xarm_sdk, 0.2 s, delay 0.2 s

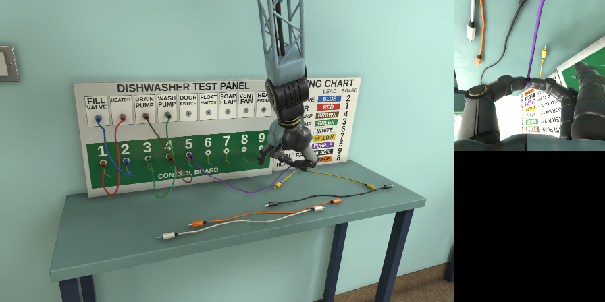R 642 -106 98, 19 -47 -86, 97 20 11, 5, tips 0 -18 157, 30 94 177, 0 11 160, -30 94 177. Camera 117 626 450, 70 -62 -34, -66 -75 3
arm.set_servo_cartesian([641.9, -105.7, 98.2, 172.9, 29.5, 98.0])
arm.set_gripper_position(29)
arm.move_thumb(0.0, -17.5, 157.3)
arm.move_index(30.3, 94.2, 176.5)
arm.move_middle(0.0, 11.0, 160.3)
arm.move_ring(-30.3, 94.5, 176.7)

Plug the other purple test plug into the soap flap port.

arm.set_servo_cartesian([672.3, -67.2, 153.7, 169.8, 27.7, 119.8])
arm.set_gripper_position(0)
arm.move_thumb(0.0, 0.7, 146.4)
arm.move_index(30.3, 94.1, 176.6)
arm.move_middle(0.0, -14.8, 142.4)
arm.move_ring(-30.3, 94.4, 176.8)
